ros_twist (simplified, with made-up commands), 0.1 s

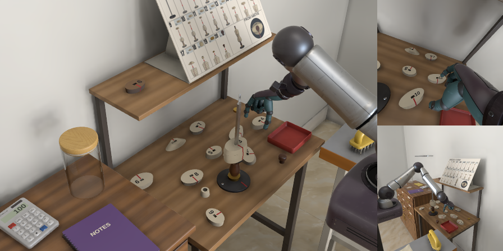R 565 -152 113, 4 30 -95, 99 -13 0, 51, tips 15 2 125, 14 92 125, 7 44 74, -10 40 65, -21 39 60. Base. Camera -146 976 1070, 54 -59 -60, -74 -67 0

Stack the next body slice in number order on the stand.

twist: {linear: {x: 0.068, y: -0.191, z: -0.091}, angular: {x: 0.03, y: 0.00, z: 0.60}}
gripper: {position: 0.051}
thumb: {thumb_x: 0.000, thumb_y: 0.000, thumb_z: 0.000}
index: {index_x: 0.000, index_y: 0.000, index_z: 0.000}
middle: {middle_x: 0.000, middle_y: 0.000, middle_z: 0.000}
ring: {ring_x: 0.000, ring_y: 0.000, ring_z: 0.000}
little: {little_x: 0.000, little_y: 0.000, little_z: 0.000}
cmd_vel: {linear: {x: 0.000, y: 0.000}, angular: {z: 0.00}}
